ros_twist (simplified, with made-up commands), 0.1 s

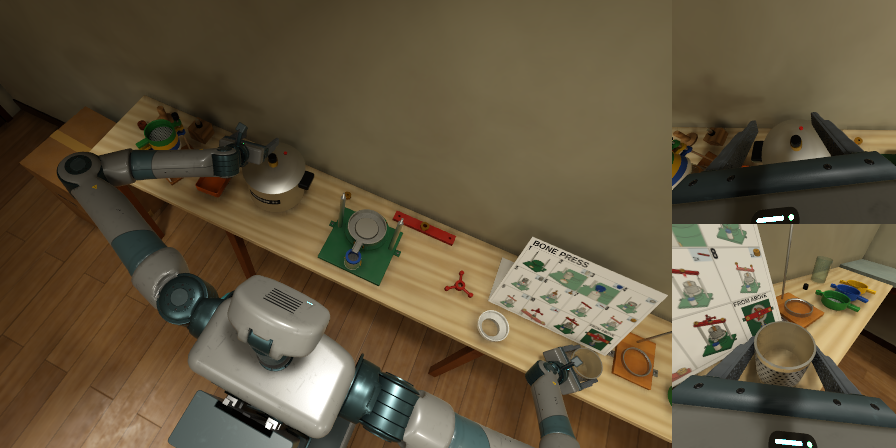R 528 -826 55, 56 -66 -50, -76 -65 1, 97. L 644 423 347, 81 14 -57, 18 -98 0, 100. Base. Camera -34 -128 1411, 43 16 -89, 44 -90 5

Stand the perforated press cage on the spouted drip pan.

right_twist: {linear: {x: 0.001, y: 0.000, z: 0.130}, angular: {x: 0.00, y: 0.00, z: 0.00}}
right_gripper: {position: 0.090}
left_twist: {linear: {x: 0.000, y: 0.000, z: 0.000}, angular: {x: 0.00, y: 0.00, z: 0.00}}
left_gripper: {position: 0.100}
cmd_vel: {linear: {x: 0.000, y: 0.000}, angular: {z: 0.00}}
